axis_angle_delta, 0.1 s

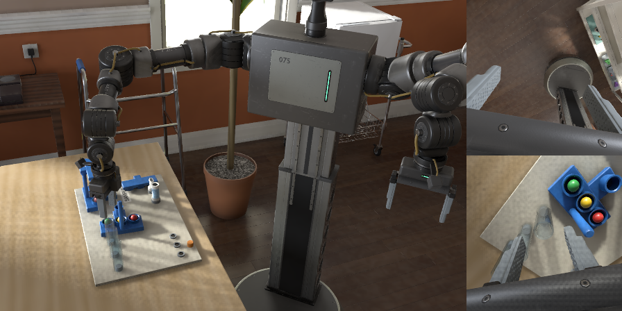R 551 -448 149, 0 0 -100, -98 -17 0, 52. L 489 392 378, 0 0 -100, 0 -100 0, 110. Base. Camera 1552 354 1091, -79 -32 -52, -39 92 4

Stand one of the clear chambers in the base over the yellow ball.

right position: 0.1 0.0 -1.4; rotation: 0.06 0.40 0.92 0.2
left position: 0.0 0.1 0.0
base: 0.0 0.0 0.0
